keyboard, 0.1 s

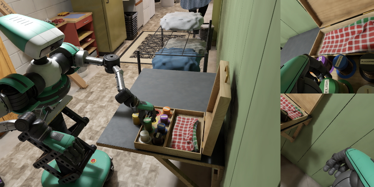R -307 636 562, 14 99 -2, 97 -14 -19, 35, tips 15 22 124, 21 71 125, 4 72 125, -13 72 122, -27 73 109. L -15 747 873, 4 100 2, -93 5 -37, 37, tips 15 -14 124, 21 -66 125, 4 -65 126, -12 -59 122, -28 -61 109. Base. Camera 837, -4 55 84, 100 8 0

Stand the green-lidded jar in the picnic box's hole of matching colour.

L> x14
